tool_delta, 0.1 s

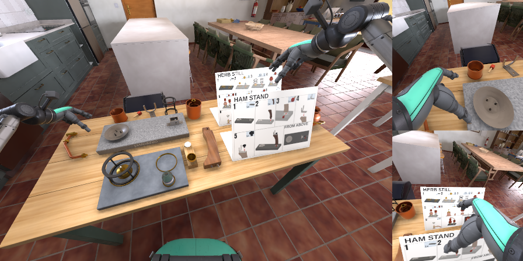R 303 206 508, -41 91 11, 26 0 97, 96, tips 15 -11 123, 24 105 125, 6 106 125, -10 40 66, -21 39 59. L -521 418 466, 41 88 23, 50 -1 -87, 96, tips 15 12 123, 24 -102 125, 6 -107 125, -10 -40 66, -22 -39 59. Base. Head 0 38. Camera 1292, 0 72 70, 100 0 0

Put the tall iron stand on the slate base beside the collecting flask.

R506496499500499500500t500499500i500501500m500500500r500500500l501501500 L496500499500501500500i500496499m500500500r500500500l500500499 B506493494
